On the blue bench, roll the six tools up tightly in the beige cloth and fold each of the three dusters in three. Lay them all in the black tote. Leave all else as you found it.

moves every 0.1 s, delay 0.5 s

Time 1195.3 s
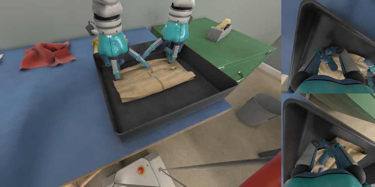C551 R529560339500600500511500401000t500500617i483500579m500512624r402500607e596490321 L481558320500600499489501599008t500498616i483500579m500477626r403500607e435492267 E474552

Lm500507498
Lm500507498
Lt500503502
Lm500507498
Lm500508497
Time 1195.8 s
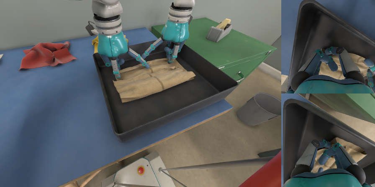C551 R529560339500600500511500401000t500500617i483500579m500512624r402500607e596490320 L481558320500600500489500599000t500498616i483500579m500485624r403500607e435492267 E474552

Lm500508497
Lm500508496
Lm500509496
Lt500499500
Lm500508496
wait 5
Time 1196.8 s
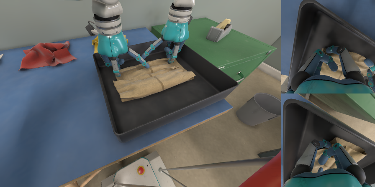C551 R529560339500600500511500401000t500500617i483500579m500512624r402500607e596490320 L481558320500600500489500599000t500502618i483500579m500490624r403500607e435492267 E474552

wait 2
R501497499 L500497500
R501495499 L500494500
R501491499 L500491500
R501489499 L499489500
R501488500501500500500 L499488501
R500488502502500501500 L499488501501500501500
R499489503503500502500 L498489502502500501500
R498490504503500502500 L497489504503500501500
R498491506504500501500 L497490505504500502500
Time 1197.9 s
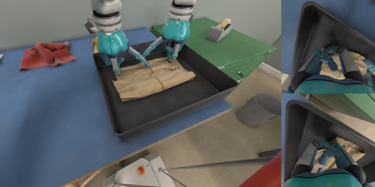C551 R529557339500600500511500401000t500500617i483500579m500512624r402500607e597488321 L481555321500600500489500599000t500502618i483500579m500490624r403500607e434490267 E474552

R497493507504500501500 L497492506504500502500
R497495508504500502500 L496494507504500502500
R496496509505500503500 L495495508505500502500
R496497509505500502500 L495496509505500503500
R496497508504500502500 L495497508505500503500
